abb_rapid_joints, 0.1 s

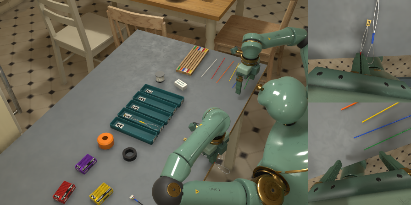R joints 151 52 -93 118 -105 125 -156, 504 -219 51, 0 0 -100, 0 -100 0, 110. L joints 148 51 -86 139 160 -114 121, 410 178 12, -1 0 -100, -12 -99 0, 1. Torso joints 29. Camera 52 844 1032, 49 -52 -70, -76 -64 -6
T_ROB_R: MoveAbsJ [151.3,52.1,-93.2,118.0,-105.4,124.6,-155.7], vmax, fine, tool0;
T_ROB_R: g_MoveTo 110.0;
T_ROB_L: MoveAbsJ [147.6,50.7,-86.1,138.6,159.9,-114.2,120.5], vmax, fine, tool0;
T_ROB_L: g_MoveTo 1.1;
Set_torso [29.2];

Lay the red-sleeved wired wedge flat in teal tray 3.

T_ROB_L: MoveAbsJ [149.5,50.6,-86.0,137.4,162.4,-115.3,120.4], vmax, fine, tool0;
T_ROB_L: g_MoveTo 0.2;
